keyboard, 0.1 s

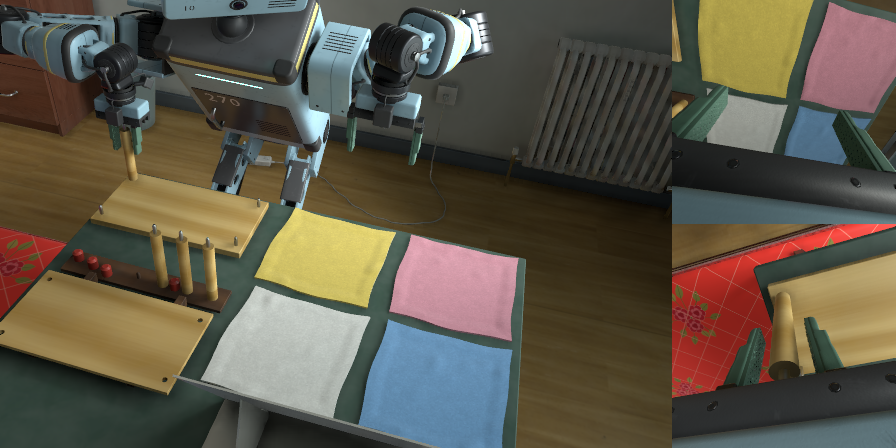R -435 868 1268, -1 100 -6, 96 0 -27, 42. L 132 676 1021, 0 100 0, 96 0 -29, 110. Base. Camera 981, 4 65 76, 100 -7 0

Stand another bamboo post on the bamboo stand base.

R> r5 s1
